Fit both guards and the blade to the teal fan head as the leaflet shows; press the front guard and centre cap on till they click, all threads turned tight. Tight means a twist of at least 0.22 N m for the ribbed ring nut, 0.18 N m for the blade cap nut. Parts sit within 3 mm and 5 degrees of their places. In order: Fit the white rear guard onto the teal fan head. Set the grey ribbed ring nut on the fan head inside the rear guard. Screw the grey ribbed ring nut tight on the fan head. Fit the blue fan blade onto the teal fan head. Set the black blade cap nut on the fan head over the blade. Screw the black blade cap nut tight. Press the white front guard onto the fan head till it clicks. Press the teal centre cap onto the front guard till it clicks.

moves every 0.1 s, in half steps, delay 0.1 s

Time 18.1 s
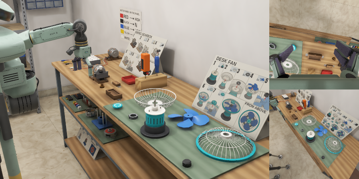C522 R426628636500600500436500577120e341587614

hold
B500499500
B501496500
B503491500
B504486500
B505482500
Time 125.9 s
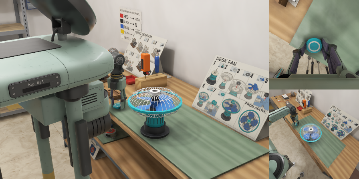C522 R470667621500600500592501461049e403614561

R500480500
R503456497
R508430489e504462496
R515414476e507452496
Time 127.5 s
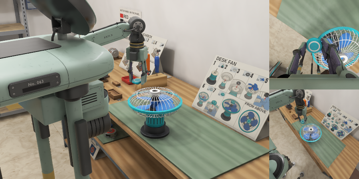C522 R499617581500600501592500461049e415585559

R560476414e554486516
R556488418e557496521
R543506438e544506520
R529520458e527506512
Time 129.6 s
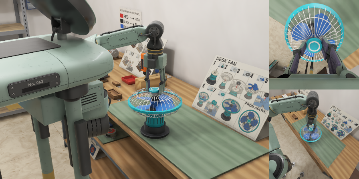C522 R516619557500600500592500460049e430585566

R500496500
hold
hold
R500496500500500500520
hold
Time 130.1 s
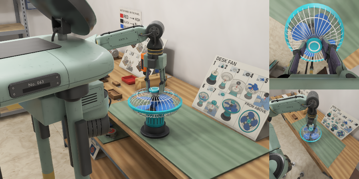C522 R516619557500600500592500460049e430585566

hold
R500498500
hold
hold
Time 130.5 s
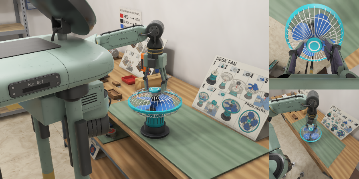C522 R516619557500600501592500460065e430585566

R500488500
R500466500
R504446493e511470488
R514434480e521458484
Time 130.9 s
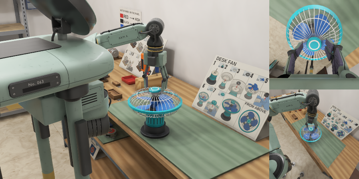C522 R516615557500600500592500460069e431584566

R525440463e534458485
R536458443e544460486
R538478440e547476495
R533486448e547496506
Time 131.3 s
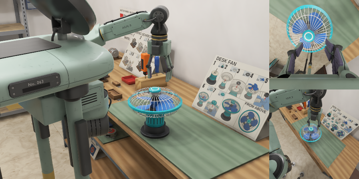C522 R521603550500600500592500460069e438575562

R520492467e537508511
R510498487
hold
hold
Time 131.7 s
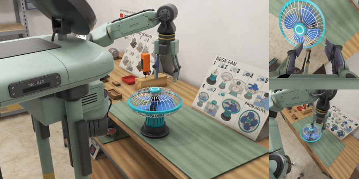C522 R526601542500600501592501460069e445574564

hold
hold
hold
hold
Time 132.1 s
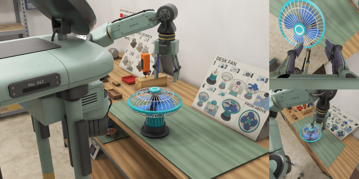C522 R526601542500600500592500460069e445575564

hold
hold
hold
hold
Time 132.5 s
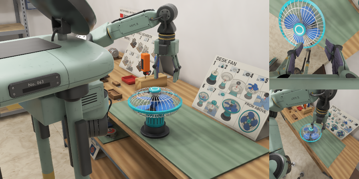C522 R526601542500600500592500460069e445575564

done
